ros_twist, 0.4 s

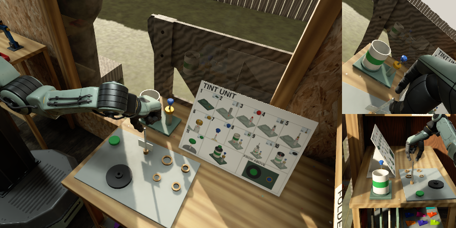R 726 178 179, 1 5 -100, 18 98 5, 10, tips 19 36 149, 21 76 150, 8 53 90, -14 48 80. Camera 1011 -292 770, -26 67 -70, 91 41 5

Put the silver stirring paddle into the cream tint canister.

twist: {linear: {x: 0.001, y: 0.001, z: -0.088}, angular: {x: 0.00, y: 0.00, z: 0.00}}
gripper: {position: 0.010}
thumb: {thumb_x: 0.000, thumb_y: 0.000, thumb_z: 0.000}
index: {index_x: 0.000, index_y: 0.000, index_z: 0.000}
middle: {middle_x: 0.000, middle_y: 0.000, middle_z: 0.000}
ring: {ring_x: 0.000, ring_y: 0.000, ring_z: 0.000}
